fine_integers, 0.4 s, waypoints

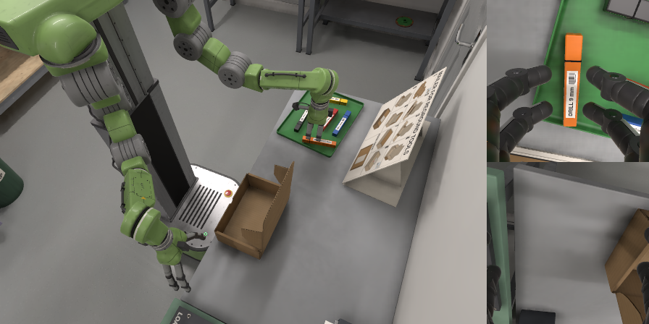R 393 -410 949, 23 6 -97, -24 97 0, 126, tips 19 -74 147, 18 74 147, -18 74 147, -18 -74 147. L 548 218 875, -1 0 -100, -16 99 0, 29, tips 19 23 146, 18 -22 146, -18 -22 146, -18 22 145. Base. Camera 738 -583 1900, -31 47 -83, 90 44 -9
39290,-41002,94936,-3483,28782,392,12610,1852,-7420,14654,1842,7406,14651,-1842,7413,14653,-1842,-7362,14662,54795,21764,87479,2438,-31209,30,2853,1853,2283,14604,1842,-2170,14560,-1842,-2162,14555,-1842,2227,14550,0,0,0

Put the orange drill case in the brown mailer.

39271,-41012,94931,-3485,28789,390,12599,1852,-7436,14647,1842,7378,14696,-1842,7404,14660,-1842,-7386,14705,56883,22545,82018,2431,-31321,9,2282,1853,1980,14657,1842,-1823,14630,-1842,-1865,14621,-1842,1965,14649,15,8,2
